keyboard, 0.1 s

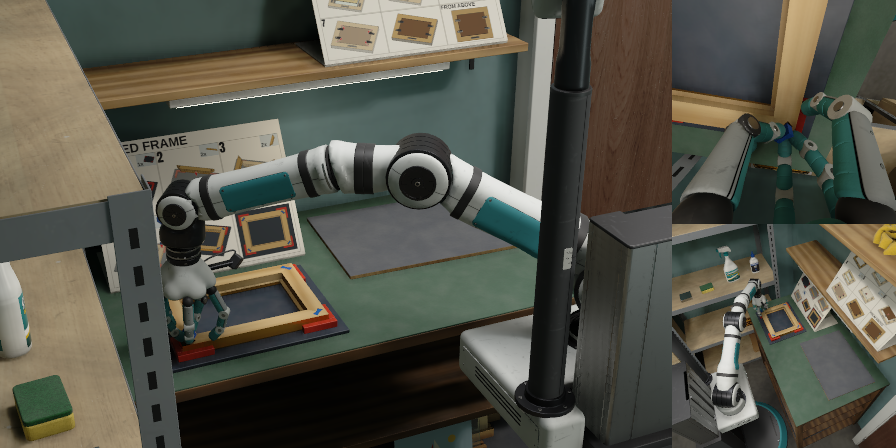R -286 922 1462, -5 100 2, -40 0 -92, 9, tips 0 -11 143, 43 -14 147, 8 11 148, -7 11 149, -43 -14 147. Base. Camera 976, -1 44 90, 100 2 0

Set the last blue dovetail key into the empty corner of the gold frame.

> x3
